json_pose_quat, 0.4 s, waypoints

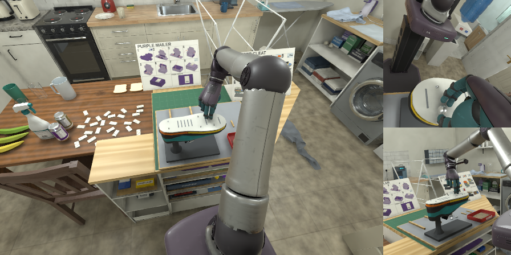R 507 -123 232, 0 1 -100, -70 71 0, 21, tips 15 29 124, 24 65 126, 6 65 125, -10 40 66, -22 39 59. Base. Camera 17 128 770, 62 -20 -76, -31 -95 0
{"arm": {"position": [0.507, -0.123, 0.232], "rotation": [0.003, -0.380, 0.925, 0.002], "gripper": 0.021, "thumb": [0.015, 0.029, 0.124], "index": [0.024, 0.065, 0.126], "middle": [0.006, 0.065, 0.125], "ring": [-0.010, 0.040, 0.066], "little": [-0.022, 0.039, 0.059]}, "base": [0.000, 0.000, 0.000]}

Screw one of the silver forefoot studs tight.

{"arm": {"position": [0.508, -0.124, 0.230], "rotation": [-0.001, -0.383, 0.924, 0.000], "gripper": 0.012, "thumb": [0.015, 0.033, 0.124], "index": [0.024, 0.059, 0.125], "middle": [0.006, 0.060, 0.125], "little": [-0.021, 0.039, 0.059]}}
